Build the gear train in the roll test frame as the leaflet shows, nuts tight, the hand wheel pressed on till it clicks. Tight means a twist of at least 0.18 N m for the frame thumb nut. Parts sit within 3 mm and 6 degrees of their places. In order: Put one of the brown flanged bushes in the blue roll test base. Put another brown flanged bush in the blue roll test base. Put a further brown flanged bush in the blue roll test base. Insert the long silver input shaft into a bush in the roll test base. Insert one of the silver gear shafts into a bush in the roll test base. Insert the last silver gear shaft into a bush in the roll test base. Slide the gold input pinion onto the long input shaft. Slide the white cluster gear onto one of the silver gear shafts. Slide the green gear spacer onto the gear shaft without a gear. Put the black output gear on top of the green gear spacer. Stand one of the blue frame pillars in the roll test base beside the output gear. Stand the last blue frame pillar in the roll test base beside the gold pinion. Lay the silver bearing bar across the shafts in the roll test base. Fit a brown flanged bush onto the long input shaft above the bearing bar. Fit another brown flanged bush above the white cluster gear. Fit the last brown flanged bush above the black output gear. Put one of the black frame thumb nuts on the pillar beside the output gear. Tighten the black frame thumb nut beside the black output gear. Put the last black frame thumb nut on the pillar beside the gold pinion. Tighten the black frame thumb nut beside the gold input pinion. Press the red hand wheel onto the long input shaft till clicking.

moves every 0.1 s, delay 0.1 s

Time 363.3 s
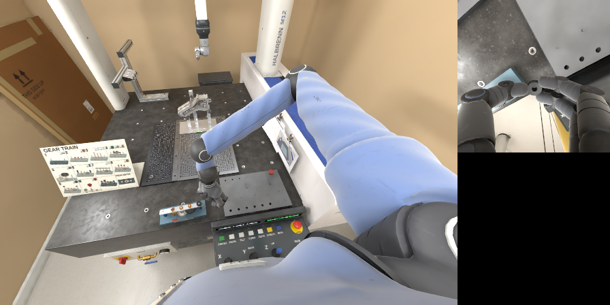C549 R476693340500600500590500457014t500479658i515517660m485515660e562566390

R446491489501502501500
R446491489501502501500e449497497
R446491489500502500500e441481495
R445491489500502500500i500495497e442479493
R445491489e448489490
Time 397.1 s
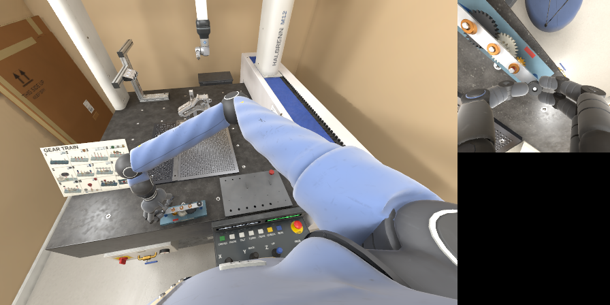C549 R417700330500600500434500425017t500479659i515518660m485518659e506584379

R499500497501502500500t500497500i500503500m500503500
R499500498501469500500
R498499499501454500500m500501500e494484502
R498499500500451500500
R499499499500451499500
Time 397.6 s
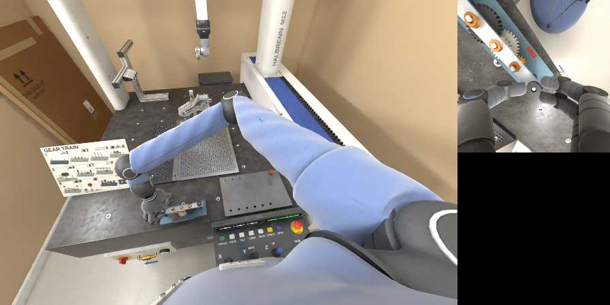C548 R416700330500600501457500410023t500476659i515521660m485521659e505584379

R499499500500451499500t500501499e492482501
R499499499500451500500
R499499499500450500500
R499499498500450500500t500504500i500497500m500497501e491478500
R499499498500449500500t500503499i500498499m500499500
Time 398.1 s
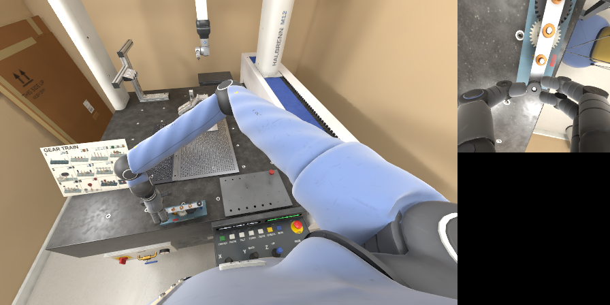C548 R416700330500600500546500411022t500477658i515521660m485521659e501574379

R499498499501454500500t500507497i500495498m500497499
R499499498500487500500t500507496i500495497m500496498
R500499498500526500500t500506497i500496498
R501499499500547500500t500506498i500495499
R501499499500552501500i500496499
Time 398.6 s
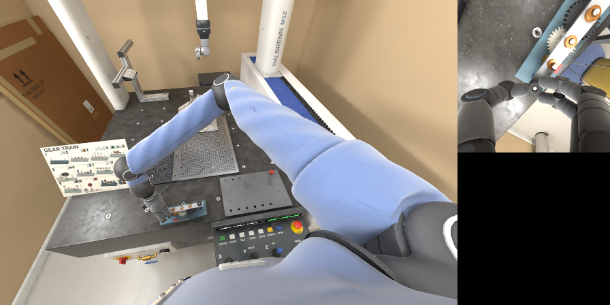C548 R416700330500600500563500422015t500480657i515518658m485517658e499569379

R501499498500552501500t500505498m500498500e511520501
R501499498500551500500t500504498i500497499m500499500
R501499497500551500500t500503499i500498500
R501499497500550500500i500499500m500501500
R501499497500550500500t500502499e507518498
